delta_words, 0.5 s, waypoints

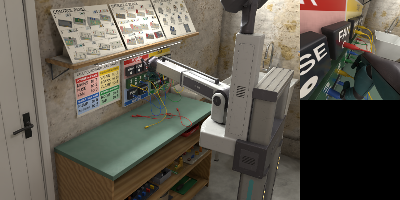R 2 787 2404, -41 89 21, 60 9 80, 22, tips 17 18 106, 17 74 105, 7 36 85, -8 32 78, -18 32 69. Base. Camera 1027, 1 37 93, 100 -2 0

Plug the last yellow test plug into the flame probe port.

R right 43 up 15 near 87 tipaway 5 ccw 10 tipleft 1 close 2t499502499i500501500m500500501r500500500l500500501 B500500500
